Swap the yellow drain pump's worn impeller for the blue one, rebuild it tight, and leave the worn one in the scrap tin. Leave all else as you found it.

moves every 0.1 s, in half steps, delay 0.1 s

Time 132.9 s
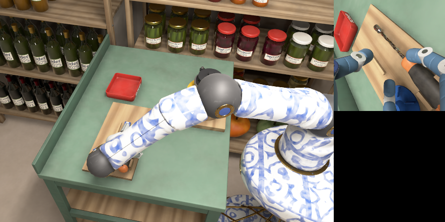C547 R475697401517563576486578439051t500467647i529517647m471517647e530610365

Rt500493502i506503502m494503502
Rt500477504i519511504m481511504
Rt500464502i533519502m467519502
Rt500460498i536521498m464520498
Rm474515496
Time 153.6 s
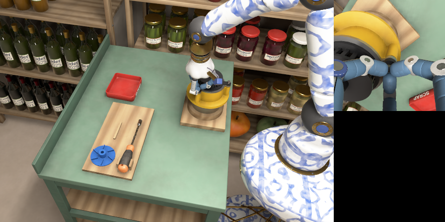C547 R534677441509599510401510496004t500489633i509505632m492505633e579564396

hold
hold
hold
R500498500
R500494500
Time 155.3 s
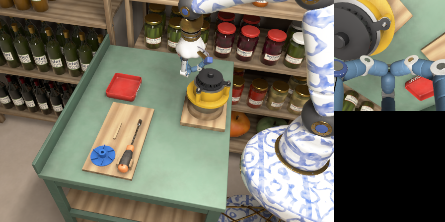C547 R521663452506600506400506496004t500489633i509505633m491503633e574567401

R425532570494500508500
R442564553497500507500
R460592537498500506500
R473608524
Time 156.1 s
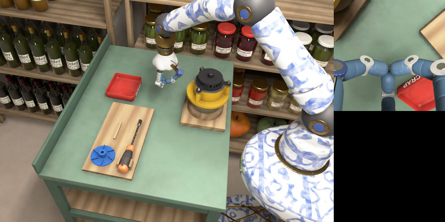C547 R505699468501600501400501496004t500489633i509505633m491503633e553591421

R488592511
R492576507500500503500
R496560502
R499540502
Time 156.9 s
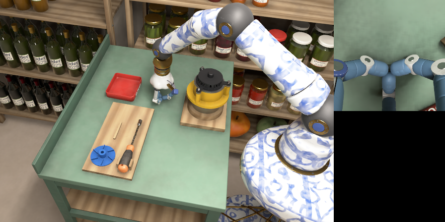C547 R503719469500600500400500496005t500490633i510504632m492504633e548603427

Rt500505497i493495495m507497496
R500500500i492495494m507497495
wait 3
Ri493495495m506497496
Rt500502499i497498498m503499498
Rt500499500i501500500m499500500
Ri501501500m499501500
Rt500498500i502501500m498501500
Rt500497500i503502500m497502500
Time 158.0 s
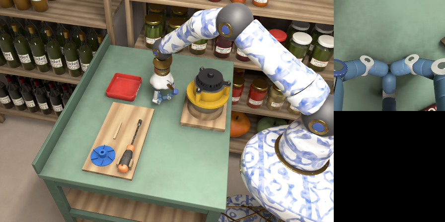C547 R503719469500600500400500496006t500489633i511505632m491505633e548603427

Rt500493500i505504500m493504500
hold
Rt500496500
hold
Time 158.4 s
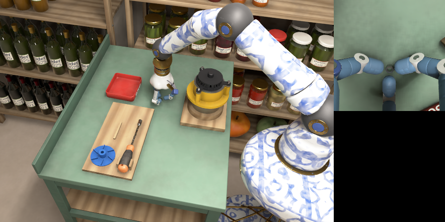C547 R503719469500600500400500496020t500482633i516508632m485508633e548603427

hold
R500492500
R500480500
R501454498
R504428498
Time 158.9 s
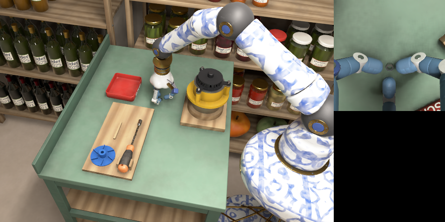C547 R503716469500600500400500496020t500482633i516509632m484509633e549600426

R510408498
R517396495500502500500
R521388494
R522386492498502499500
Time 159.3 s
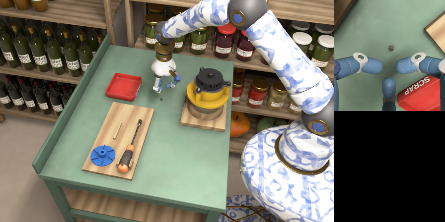C547 R505696469500600501400500497020t500482633i516509632m484509633e556587420

R522388492498502499500
R525390492498504499500
R543402486498506499500
R565420480498508499500
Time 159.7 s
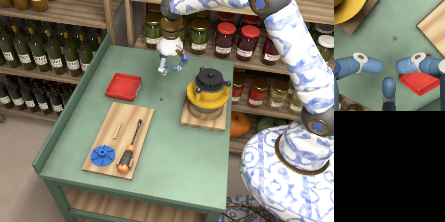C547 R510672467500600500400500499020t500482633i516509632m484509633e566576413

R588452474498510499500
R602480467498512499500
R607496463498512499500
R609500465500514497500
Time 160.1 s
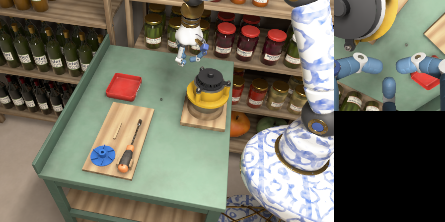C547 R529663461499600500400499506020t500482633i516509632m484509633e580565404

R609502467500514497500
R607502466498512499500
R599510470498512499500
R584522473500510497500
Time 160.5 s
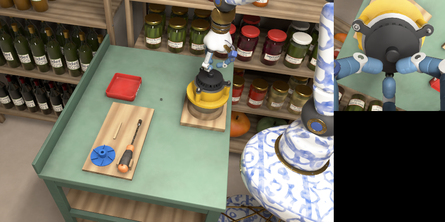C547 R552664453499600500401499516020t500482633i516509632m484509633e594560395

R555528483500506497500
R525526492
R507518498
hold
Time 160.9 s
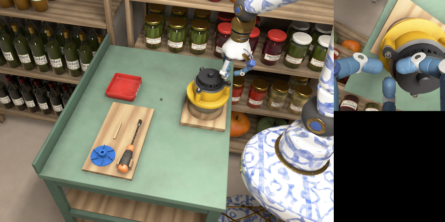C547 R561669450500600500402500519020t500482633i516509632m484509633e596559394

hold
hold
R500510500500508503500
R502520501501516506500
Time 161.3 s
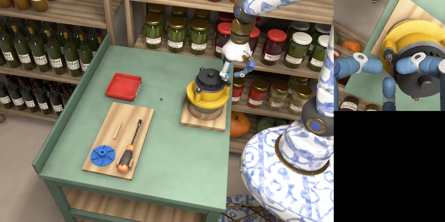C547 R561670450500600500402500520020t500482633i516509632m484509633e596559394

R502528501501522511500
R502530501501524511500
R501524498501520508500
R501516498501512506500
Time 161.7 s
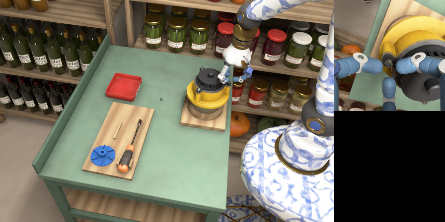C547 R561676450494600501407493535020t500482633i516509632m484509633e595560396

R500508500501506506500
R500502500500502503500
hold
hold
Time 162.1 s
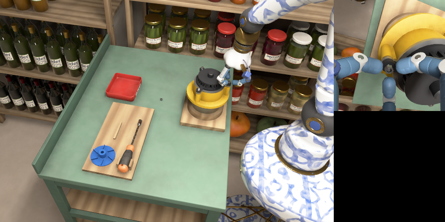C547 R561677450491600502408491539020t500482633i516509632m484509633e595560396

Rt500503500i498499500m503499500
Rt500505500i496498500m505498500
Rt500505500i496498500
Rt500505500i496498500m505497500
Rt500504500i495498500m505497500
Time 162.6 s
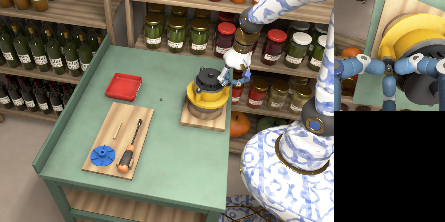C547 R561677450491600502408491539012t500487633i513507633m488507633e595560396

Rt500504500i495498500
Rt500499500i495498500m505497500
Ri495497500m500500499
Rt500502498i498498498m503498497
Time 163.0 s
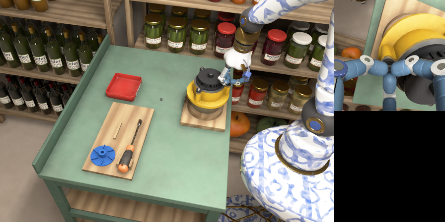C547 R561677450491600502408491539005t500488633i509505633m492505634e595559396

Rt500505497i497498496m505497495
hold
Ri497498497
Rt500505498i495497497m505495496
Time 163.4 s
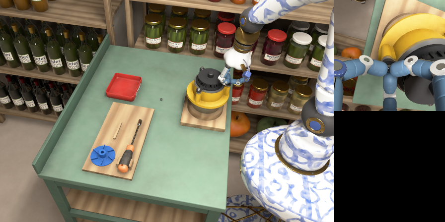C547 R561677450491600502408491539005t500489632i509505632m492506633e595559396

Ri494496496m506495496
Rt500506497i494496495m506494495
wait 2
R500500500
R500498500
hold
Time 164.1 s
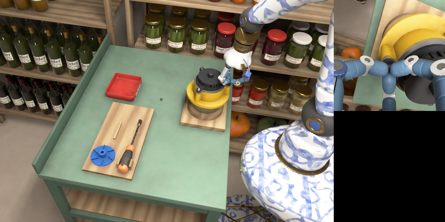C547 R561677450491600502408491539004t500490632i509505633m491504633e595559395

R499498502t500504498i495497496m506497496
hold
R497496500
Rt500504497
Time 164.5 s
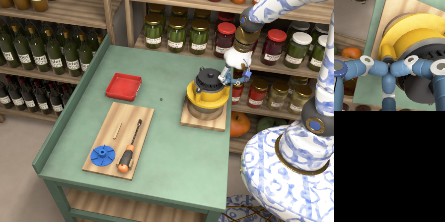C547 R561676450491600502408491539004t500489633i509505633m491504633e595559395

Rt500505497
R500496500t500505496i494496495m507497495
R500492500t500506496i493496495m508497495
hold
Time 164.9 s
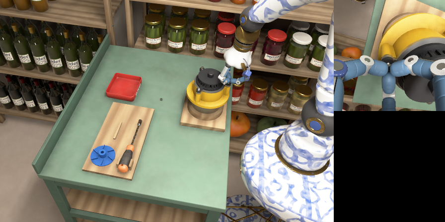C547 R561675450491600502408491539004t500489633i509505632m491504633e596559395

R500498500t500505497i494496496m507497496
Rt500504497i495497496m506498496
hold
R500496500
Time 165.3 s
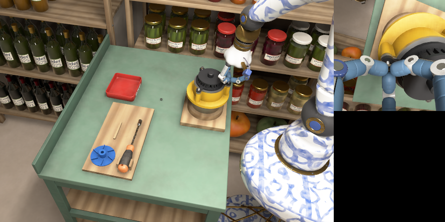C547 R561675450491600502408491539004t500489633i509505633m491504633e596559395

R499484502
R492466504
R471450520500500497500
R444444537
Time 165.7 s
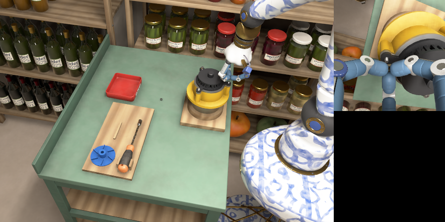C547 R560670451491600502408491539004t500489633i509505632m491504633e597559393

R420462554498500496500
R407484564498500496500t500505496i494496495m507498495
R400498569499500494500t500506496
R399504567501500496500i493495495m508497495
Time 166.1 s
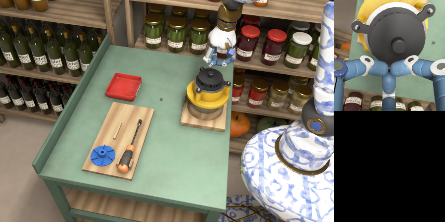C547 R543663463495600501408495539004t500489633i509505632m491504633e584564404

R400510566500500497500
R406522562500500497500
R424554552
R444586540501500498500
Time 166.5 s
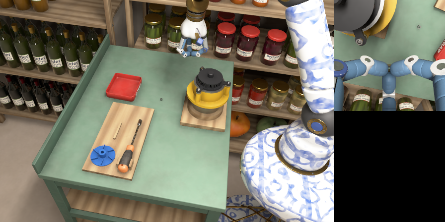C547 R523667476499600500408499539004t500490633i509505633m491504633e568576417

R463606527
R475616518
R480618515
R481618513502500501500
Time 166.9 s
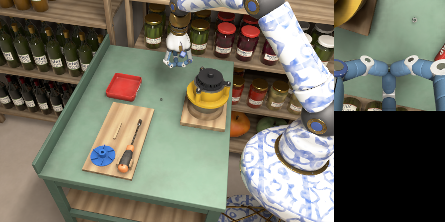C547 R515689481500600500408500539004t500490633i509505633m491504633e558589426

R486610511
R488598508
R492578507
R495562503500500500500
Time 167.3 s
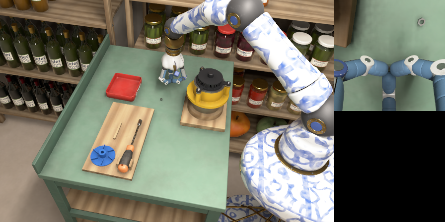C547 R512711483500600500408500539004t500490633i509505633m491504633e552602432

R497542503
R499526502t500504496i495496496m506499496
hold
R501504498
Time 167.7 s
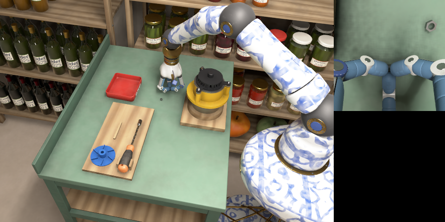C547 R512718484500600500408500539004t500489633i509505633m491505633e551606433

Rt500505496m507499496
Ri493496495m508498496
R500500500t500506497
hold
hold
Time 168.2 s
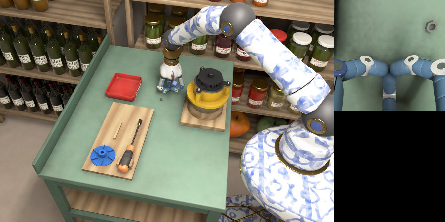C547 R512719484500600500408500539004t500490632i509505633m492505633e551606433

Rm508497495
R500500500
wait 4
Rt500502498i496498497m504498498
Rt500499500i500500501m500500501
Ri501501500m499501500
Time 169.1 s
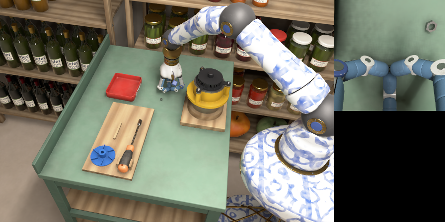C547 R512718484500600500408500539004t500490632i509505633m492505633e551606433

Rt500498500i502501500m498501500
Rt500497500i503502500m497502500
Rt500493500i506503500m494503500
Ri505503500m494503500
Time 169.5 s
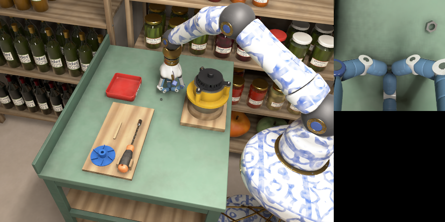C547 R512719484500600500408500539011t500486633i512507633m489507633e551606433

hold
hold
hold
R500492500
R501482498
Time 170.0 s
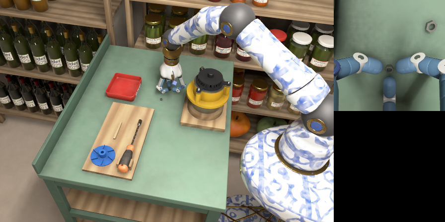C547 R512718484500600500408500539020t500482633i516509633m484509633e551606433

R504458498
R504428498
R508402496500498500500
R513386493
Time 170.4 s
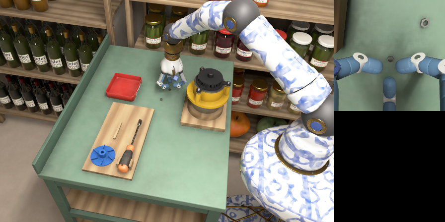C547 R512707484500600500408500539020t500482633i516509633m484509633e555597430

R518378491500496500500
R519376490
R524378486498496499500
R531380484498494499500
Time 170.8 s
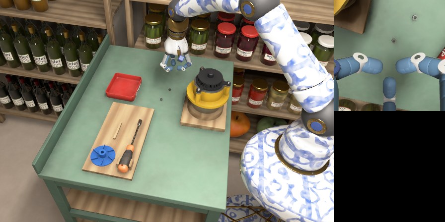C547 R516682482499600500407499537020t500482633i516509633m484509633e563583422

R551404475498488499500
R580438462500484497500
R592476454500482497500
R585506456498482499500
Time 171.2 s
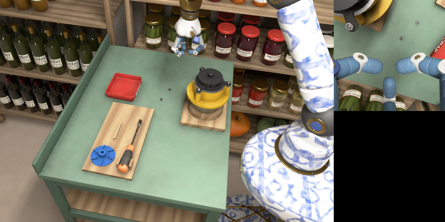C547 R529664475500600501404499528020t500482633i516509633m484509633e575570413

R561524470498486499500
R533528485
R512522494
hold
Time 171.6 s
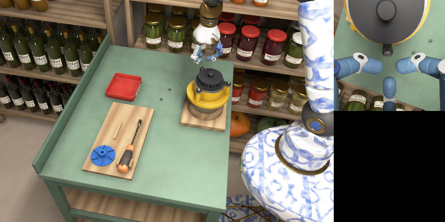C547 R540669470500600500402500520020t500482633i516509633m484509633e580567410

hold
R500502500
R500506500496506499500
R500512500493514497500
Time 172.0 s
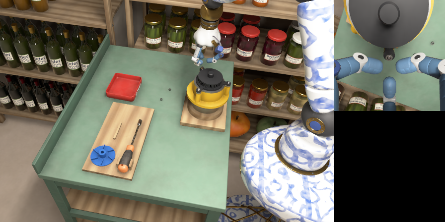C547 R540670470500600500402500521020t500482633i516509633m484509633e579568411

R499518502487522494500
R499524502484526492500
R499526502482528490500
R500522503484526492500
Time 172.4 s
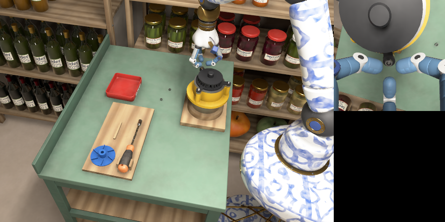C547 R540674469504599489407508536020t500482633i516509633m484509633e574573417

R500516500489518494500
R500510500493510497500
R500504500497506497500
R500502500
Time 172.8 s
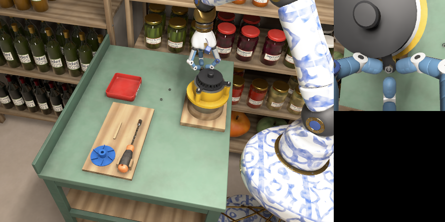C547 R540677469507598481412515546020t500482632i516509633m484509633e572576420

hold
hold
Rt500503500i497499499m503498499
Rt500505500i495497499m505497499
Rt500505500i495497500
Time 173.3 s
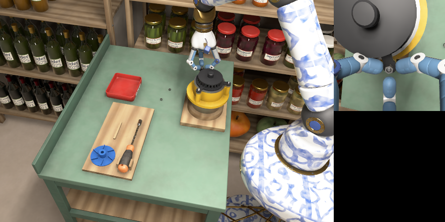C547 R540677469507598481413515547016t500484633i514508632m486508633e572576420

Rt500505500i496498500m504497500
Rt500504500i496498500m504498500
Rt500504500i496497500m504498500
Rt500499500i496497500m504498500
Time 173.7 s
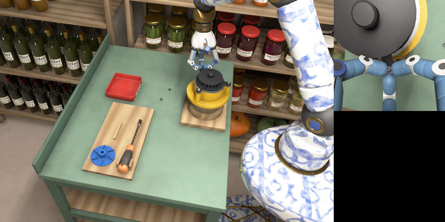C547 R540677469507598481413515547006t500489633i509505633m490506633e572576420

Rt500501499i499499499m501499499
Rt500503498i497498497m504498497
Rt500506496i494497495m507497494
Rt500506496i493496495m508496494
Rt500504497i495497496m506497495
R500500500499494502500m506497496
R500500500497466507500
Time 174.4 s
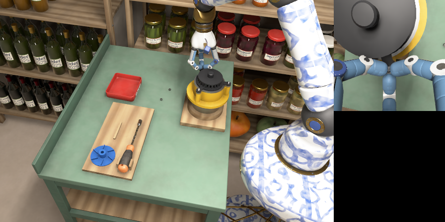C547 R540677469507598481413515546006t500489633i509505633m490506633e572576420

R500500500496436512500
R500500500496422515500t500505497m507497495
R500500500496426515500i495496496
R500500500497452510500t500505497i494495495m507497495
